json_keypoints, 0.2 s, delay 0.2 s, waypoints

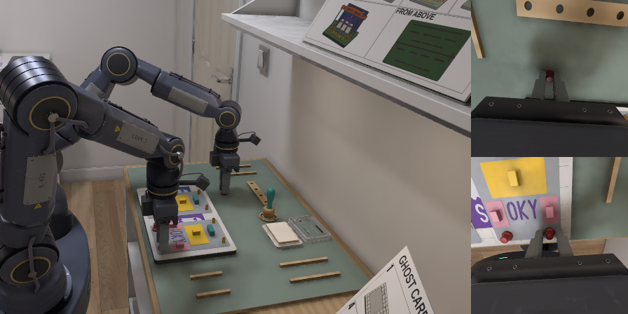R 338 -139 44, 0 0 -100, -1 -100 0, 24. L 562 119 29, 1 0 -100, -1 -100 0, 13. Base. Camera 185 -1009 626, 31 87 -39, 95 -31 7
{"right": {"points": [337.8, -139.7, 164.1, 337.8, -117.5, 44.2, 337.5, -161.1, 44.1]}, "left": {"points": [561.6, 118.4, 148.9, 562.2, 102.6, 28.8, 562.5, 135.4, 29.0]}, "base": [0.0, 0.0, 0.000]}

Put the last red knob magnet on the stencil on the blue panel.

{"right": {"points": [337.5, -139.5, 184.1, 337.9, -108.1, 64.2, 337.4, -170.5, 64.1]}, "left": {"points": [562.7, 119.2, 163.9, 562.2, 104.8, 43.9, 562.5, 133.1, 43.9]}, "base": [0.2, 0.8, 0.001]}
